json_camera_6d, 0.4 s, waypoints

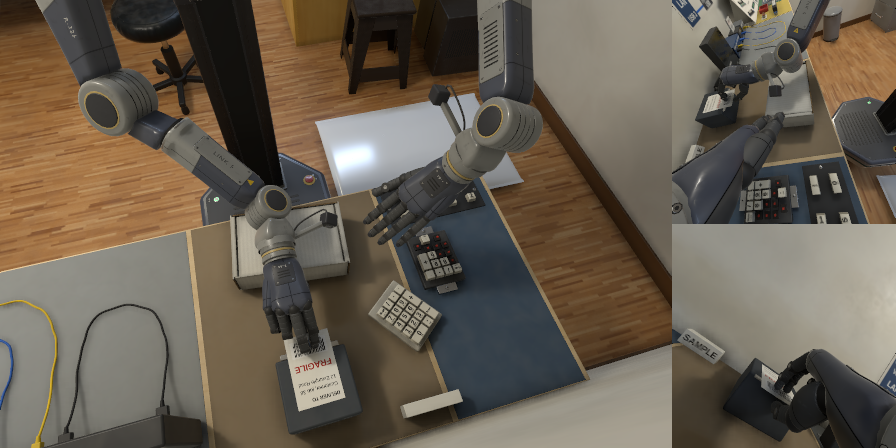R -48 193 677, 18 93 31, 20 27 -94, 16, tips 15 30 124, 23 59 125, 6 63 125, -10 40 66, -22 39 60. L 144 -49 746, 7 14 99, 81 -58 3, 28, tips 56 -104 74, 27 -144 96, 4 -150 106, -18 -145 97, -40 -123 85. Base. Camera 768, 2 -47 -88
{"right": {"position": [-0.048, 0.193, 0.677], "rotation": [0.964, -0.230, 0.134, 0.195, 0.270, -0.943], "gripper": 0.016, "thumb": [0.015, 0.030, 0.124], "index": [0.023, 0.059, 0.125], "middle": [0.006, 0.063, 0.125], "ring": [-0.010, 0.040, 0.066], "little": [-0.022, 0.039, 0.060]}, "left": {"position": [0.144, -0.049, 0.746], "rotation": [-0.578, -0.801, 0.154, 0.813, -0.581, 0.031], "gripper": 0.028, "thumb": [0.056, -0.104, 0.074], "index": [0.027, -0.144, 0.096], "middle": [0.004, -0.150, 0.106], "ring": [-0.018, -0.145, 0.097], "little": [-0.040, -0.123, 0.085]}, "base": [0.000, 0.000, 0.000]}

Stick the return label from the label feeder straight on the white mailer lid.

{"right": {"position": [-0.048, 0.192, 0.675], "rotation": [0.964, -0.230, 0.134, 0.195, 0.271, -0.943], "gripper": 0.006, "thumb": [0.015, 0.036, 0.124], "index": [0.024, 0.057, 0.125], "middle": [0.006, 0.055, 0.125], "ring": [-0.010, 0.040, 0.066], "little": [-0.021, 0.039, 0.059]}, "left": {"position": [0.144, -0.049, 0.746], "rotation": [-0.578, -0.801, 0.155, 0.813, -0.581, 0.031], "gripper": 0.028, "thumb": [0.056, -0.103, 0.075], "index": [0.027, -0.144, 0.096], "middle": [0.004, -0.153, 0.102], "ring": [-0.018, -0.144, 0.098], "little": [-0.040, -0.123, 0.085]}, "base": [0.000, 0.000, 0.000]}
